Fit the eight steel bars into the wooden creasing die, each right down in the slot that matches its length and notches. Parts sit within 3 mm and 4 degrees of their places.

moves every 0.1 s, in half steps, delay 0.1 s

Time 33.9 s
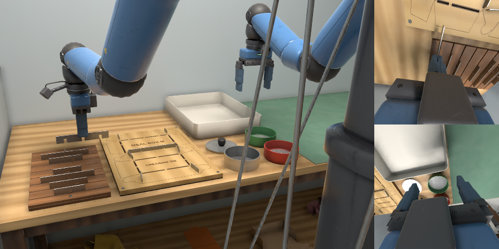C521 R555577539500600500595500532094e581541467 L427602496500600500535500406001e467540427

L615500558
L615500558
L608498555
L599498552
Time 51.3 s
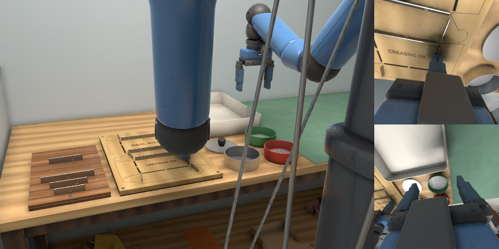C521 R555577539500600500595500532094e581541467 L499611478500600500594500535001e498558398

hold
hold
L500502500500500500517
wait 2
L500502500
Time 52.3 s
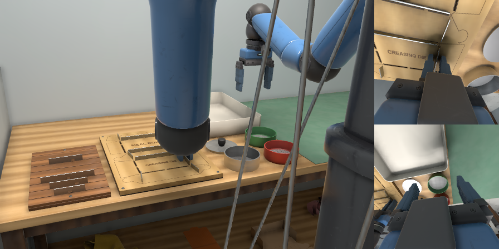C521 R555577539500600500595500532094e581541467 L499612478500600500594500535018e498558398

L492468496502504499500
L477468489500514500500
L454478481500528500500
L429490472500544500500
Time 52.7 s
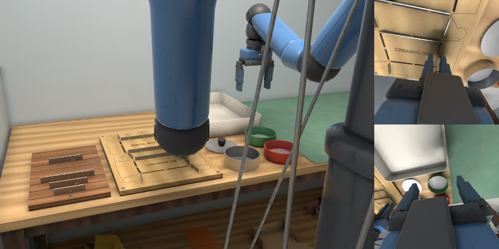C521 R555577539500600500595500532094e581541467 L496605476500600500596500527018e497558396

L410498463500556500500
L401500460500562500500
L395502457498564501500
L394500458500566503500
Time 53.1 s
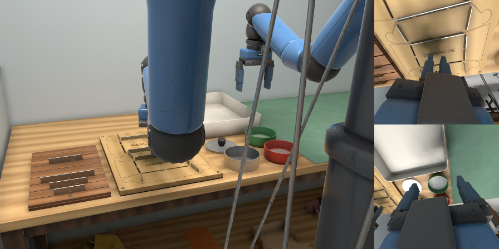C521 R555577539500600500595500532094e581541467 L476605468501600500599499485018e494559391

L394500458501566502500
L394500458501566502500
L394500458500566503500
L394500458500566503500
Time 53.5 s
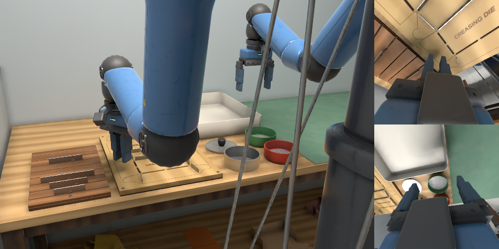C521 R555577539500600500595500532094e581541467 L453605459501600501580500440018e491559390

L398500460498562501500
L406498464498558501500
L425500470500548503500
L449502480501532502500
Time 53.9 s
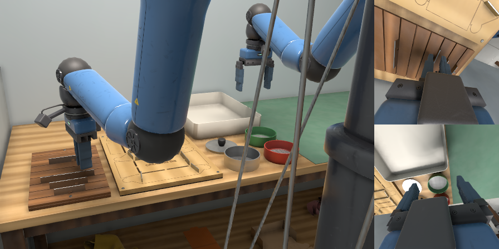C521 R555577539500600500595500532094e581541467 L432605450501600500545500411018e484558392

L472504488500518500500
L489504495
L497504500
hold
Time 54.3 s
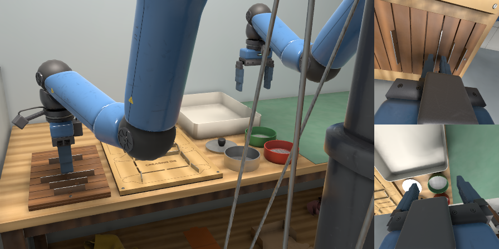C521 R555577539500600500595500532094e581541467 L426606448501600500535500406018e483558393

hold
hold
hold
hold
L502510499
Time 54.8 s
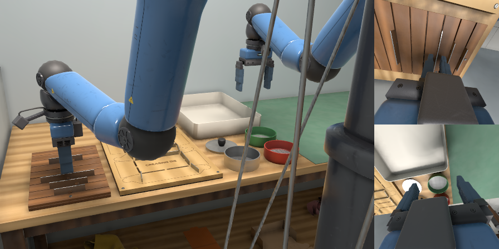C521 R555577539500600500595500532094e581541467 L426606448500600500535500406018e483558393

L503520500
L503520500
L500514500501500502482
hold
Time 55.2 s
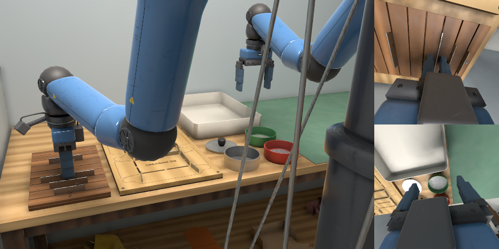C521 R555577539500600500595500532094e581541467 L427610448500600500535500406018e484558392

L502502499
hold
hold
hold
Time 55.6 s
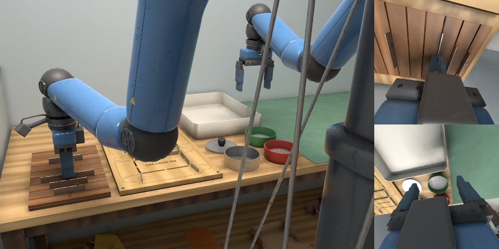C521 R555577539500600500595500532094e581541467 L427610448500600500535500406001e484558392

L499498498
L499488498
L500478500
L500468500
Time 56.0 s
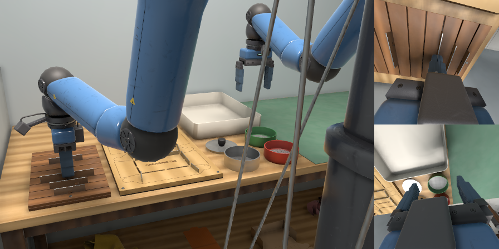C521 R555577539500600500595500532094e581541467 L427609448500600500535500406001e484558392

L503466500
L518472504
L540484508
L572492515
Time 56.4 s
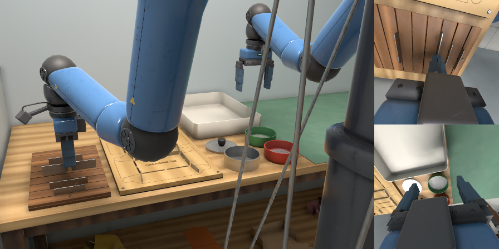C521 R555577539500600500595500532094e581541467 L429602449500600501535501406001e484558392

L599498522
L617500527
L624500529499500498500
L627500530
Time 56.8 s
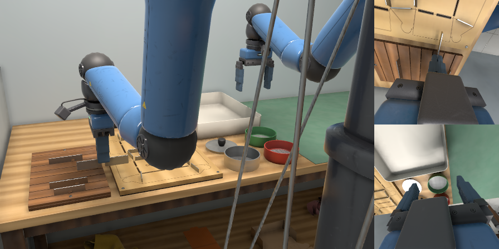C521 R555577539500600500595500532094e581541467 L455602455499600500535500406001e493560386

L626500528
L617500527
L604500522
L578506516
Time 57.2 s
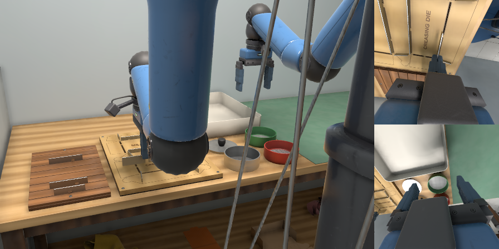C521 R555577539500600500595500532094e581541467 L480602461499600500535500406001e496560384

L548514512
L522514507
L507508503
L500504500
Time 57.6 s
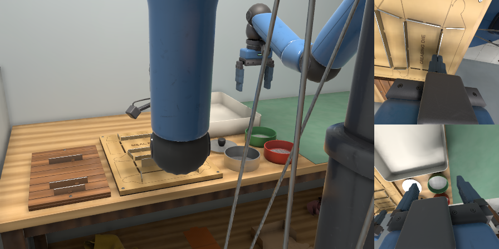C521 R555577539500600500595500532094e581541467 L487604462500600500535500406001e497560384

hold
L500500500
hold
hold
L502508499
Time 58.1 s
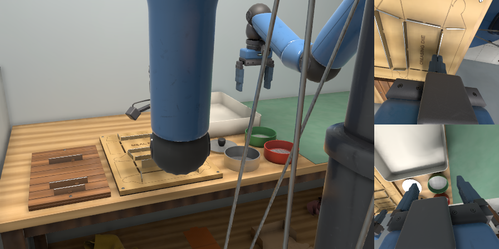C521 R555577539500600500595500532094e581541467 L487605462500600500535500406001e497560384

L502516499
L502518499
L502514499
L500512500
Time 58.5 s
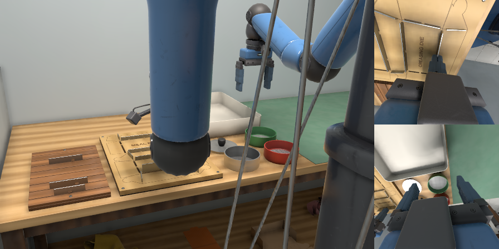C521 R555577539500600500595500532094e581541467 L487608462500600500535500406001e497560384

L500512500
L499512498
L499512498
L500508500
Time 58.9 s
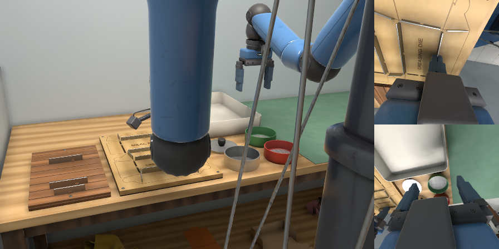C521 R555577539500600500595500532094e581541467 L487611462500600500535500406001e497560383

hold
hold
L500502500500500500517
hold
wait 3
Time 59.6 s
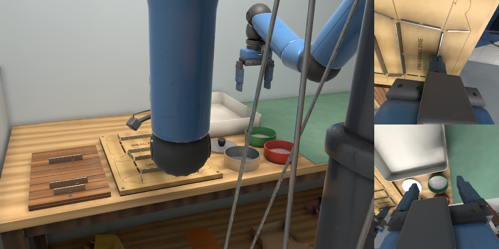C521 R555577539500600500595500532094e581541467 L487611462500600500535500406003e497560383

hold
hold
hold
L502490499
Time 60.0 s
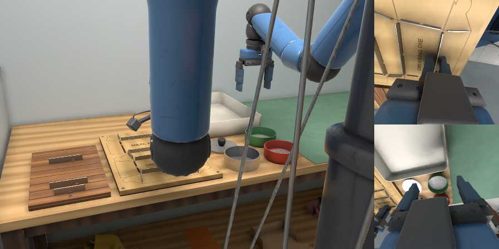C521 R555577539500600500595500532094e581541467 L487612462500600500535500406018e497560383

L502476499
L490468497
L473468490
L446478479
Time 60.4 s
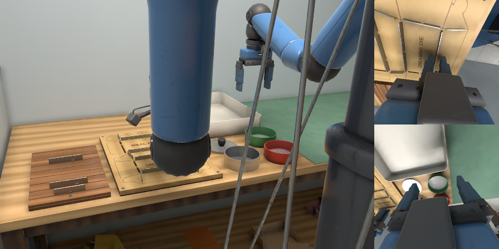C521 R555577539500600500595500532094e581541467 L485607462500600500535500406018e497560383

L418490468
L396498461
L383500456
L379500454
